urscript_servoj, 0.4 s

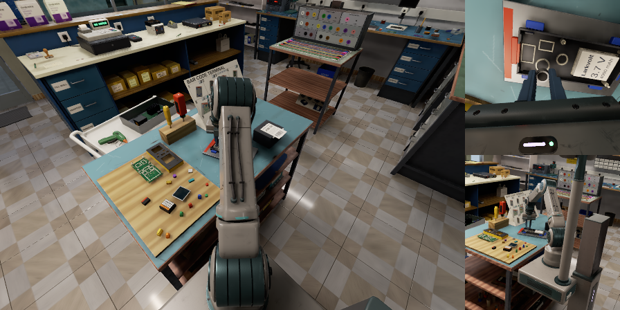R joints 43 48 9 79 -8 53 21, 547 -368 64, 1 0 -100, -80 -60 -1, 19. Torso joints 550. Base. Camera -18 93 704, 51 -49 -70, -69 -72 0
servoj([0.7454, 0.8380, 0.1591, 1.3838, -0.1428, 0.9252, 0.3690])
rq_move(210)
set_torso([0.550])
set_base([0.000, 0.000, 0.0000])

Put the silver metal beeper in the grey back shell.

servoj([0.7474, 0.8496, 0.1645, 1.3749, -0.1558, 0.9260, 0.3764])
rq_move(218)
set_base([0.000, 0.000, 0.0005])
